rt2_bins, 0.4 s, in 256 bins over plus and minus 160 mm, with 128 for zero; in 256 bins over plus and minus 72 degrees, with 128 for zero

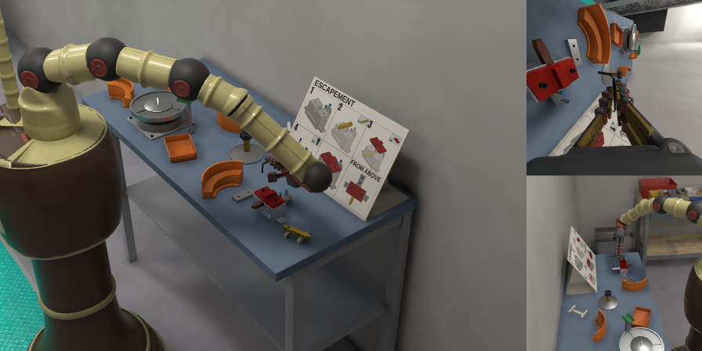R 576 -340 159, 9 92 -37, 0 38 93, 4. Base. Camera -357 -1878 1380, 41 71 -58, 86 -51 -1

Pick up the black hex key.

0 127 125 129 129 125 127 255 128 128 128
